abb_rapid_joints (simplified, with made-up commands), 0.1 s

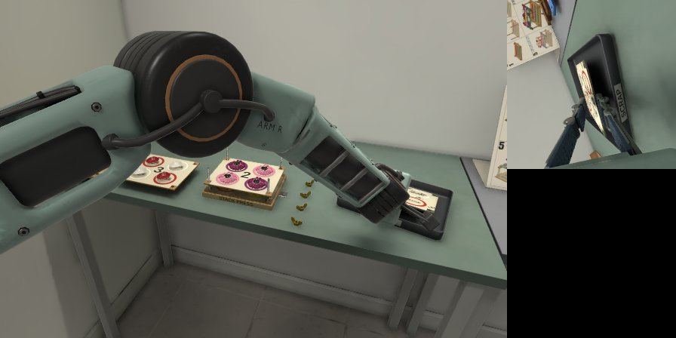R joints 27 68 -7 62 -66 -24 -31, 813 -358 48, 85 -12 -51, -51 8 -86, 24. Torso joints 302. Base. Camera 118 -325 478, 79 35 -51, 42 -91 1
MoveAbsJ [27.0,68.5,-7.2,62.5,-66.3,-24.1,-30.8], v10, fine, tool0;
g_MoveTo 24.0;
Set_torso [301.7];
Set_base [0.0,0.0,0.0];

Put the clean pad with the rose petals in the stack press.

MoveAbsJ [23.3,69.2,-14.4,56.8,-92.9,-24.2,1.3], v300, fine, tool0;
Set_base [-0.1,0.0,0.0];
